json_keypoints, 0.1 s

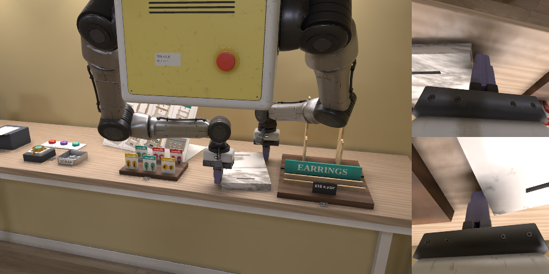R 564 -122 6, 0 -3 -100, 3 100 -3, 0. L 312 21 7, 0 1 -100, 2 100 1, 0. Base. Camera -703 -172 508, 92 21 -32, 23 -97 0
{"right": {"points": [564.3, -118.3, 125.5, 564.1, -131.6, 5.8, 564.6, -111.6, 5.3]}, "left": {"points": [311.7, 19.1, 127.5, 311.8, 30.5, 7.6, 311.4, 10.5, 7.4]}, "base": [0.0, 0.0, 0.000]}

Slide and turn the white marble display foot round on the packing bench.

{"right": {"points": [561.6, -102.3, 123.6, 561.2, -112.8, 3.6, 561.8, -92.8, 3.5]}, "left": {"points": [309.1, 17.1, 127.5, 309.1, 27.6, 7.5, 308.6, 7.6, 7.4]}}
